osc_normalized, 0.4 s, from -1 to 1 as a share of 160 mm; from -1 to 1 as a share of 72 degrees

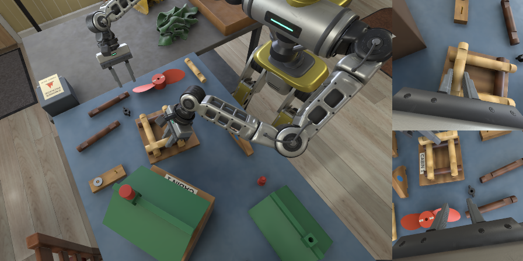R 481 -352 115, 13 48 -87, 96 -26 0, 42. L 520 -85 56, 48 -18 -86, -35 -94 0, 23. Base. Camera 673 261 771, -31 -37 -88, -72 69 -4

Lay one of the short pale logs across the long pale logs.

[0.000, 0.000, 0.000, 0.000, 0.000, 0.000, 0.24, 0.001, 0.002, -0.025, 0.000, 0.000, 0.000, 0.24, 0.000, 0.000, 0.000]
